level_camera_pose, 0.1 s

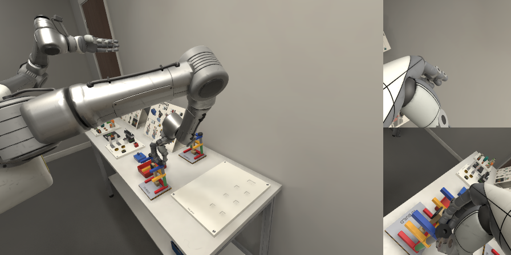R -191 514 768, 1 100 -1, -77 1 64, 22, tips 15 31 134, 26 68 136, 7 70 135, -11 44 63. L -355 -10 952, 99 11 11, 12 -12 -99, 104, tips 9 10 133, 25 -112 135, 6 -113 135, -11 -113 131. Base. Camera 684, -4 42 91, 100 9 0
R452629442501600499423501564022t500500500i500500500m500500500r500500500 L411498488599511511512488401104t500500500i500500500m500500500r500500500 B500500500

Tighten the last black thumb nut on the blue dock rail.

R452629442500600500462500593007t500508498i498493498m499494498r500501498
